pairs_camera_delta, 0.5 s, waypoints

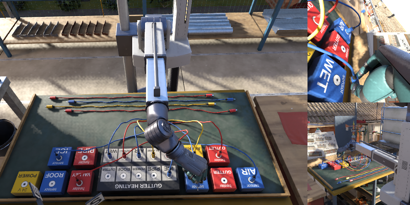R 149 269 754, 12 89 43, 95 1 -31, 0, tips 15 40 121, 16 63 122, 7 34 78, -8 28 68, -16 30 59. Base. Camera 849, 0 -64 -77

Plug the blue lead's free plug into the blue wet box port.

position x=+0 y=-17 z=-12 rotation rx=+1.0 ry=+0.5 rz=+0.5 thumb thumb_x=+2 thumb_y=+13 thumb_z=-5 index index_x=+2 index_y=-16 index_z=-5 middle middle_x=+0 middle_y=-2 middle_z=-7 ring ring_x=+0 ring_y=+0 ring_z=-5 little little_x=+0 little_y=+1 little_z=-2 | base forward=+0 left=+0 turn_left=+0.0
